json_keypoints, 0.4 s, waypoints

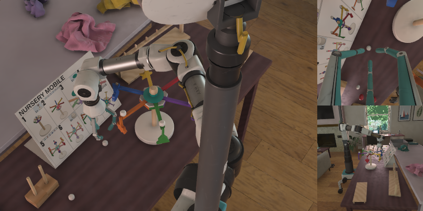R 565 -342 97, -6 -7 -100, -99 14 5, 42, tips 0 -27 199, 24 14 200, -24 14 199. Base. Camera -153 409 1574, 32 -52 -79, -86 -51 -1
{"arm": {"points": [571.8, -334.0, 216.4, 595.1, -346.4, 95.3, 534.1, -337.8, 98.4], "thumb": [0.0, -27.1, 199.5], "index": [23.7, 13.7, 199.6], "middle": [-23.6, 13.8, 199.5]}, "base": [0.0, 0.0, 0.000]}

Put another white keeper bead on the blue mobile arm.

{"arm": {"points": [571.2, -334.8, 134.1, 595.8, -347.6, 13.3, 534.8, -339.1, 15.7], "thumb": [0.0, -27.3, 199.5], "index": [23.9, 14.0, 199.7], "middle": [-23.5, 13.3, 199.6]}, "base": [0.2, -0.1, 0.000]}
